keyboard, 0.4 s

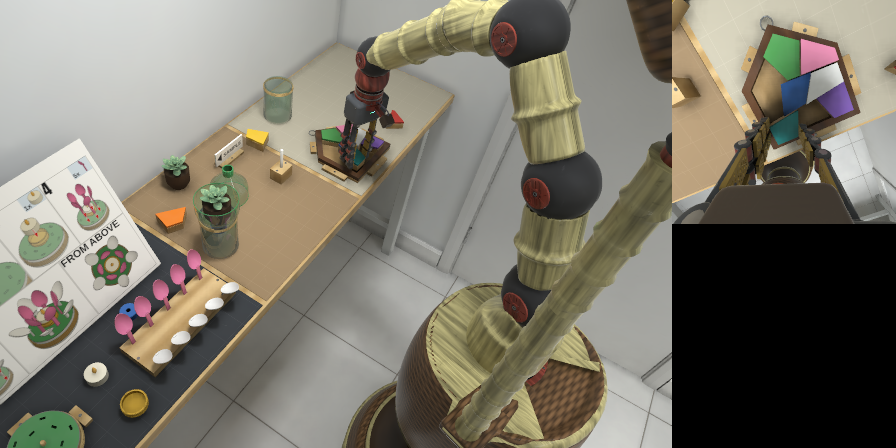R 145 896 1008, -1 100 1, 83 1 56, 45. Camera 950, 8 76 65, 99 -10 0

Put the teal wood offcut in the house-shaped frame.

> a1 f11 s5 x8
